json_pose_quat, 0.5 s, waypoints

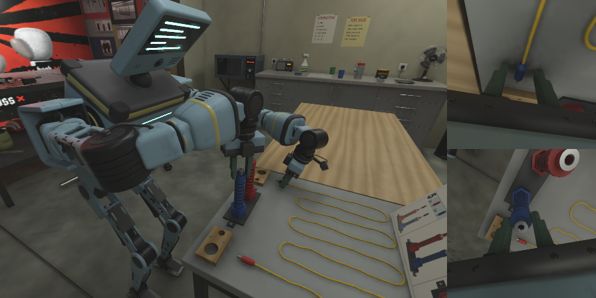R 528 -48 157, 0 0 -100, 72 69 0, 32. L 620 183 15, -34 1 -94, 1 -100 -2, 42. Base. Camera 721 -535 497, -41 80 -45, 89 46 1
{"right": {"position": [0.528, -0.048, 0.157], "rotation": [0.000, 0.391, 0.920, -0.002], "gripper": 0.032}, "left": {"position": [0.620, 0.183, 0.015], "rotation": [0.008, -0.985, -0.004, 0.174], "gripper": 0.042}, "base": [0.000, 0.000, 0.000]}

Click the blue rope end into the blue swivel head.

{"right": {"position": [0.528, -0.048, 0.151], "rotation": [-0.001, 0.795, 0.606, -0.002], "gripper": 0.027}, "left": {"position": [0.620, 0.184, 0.016]}}
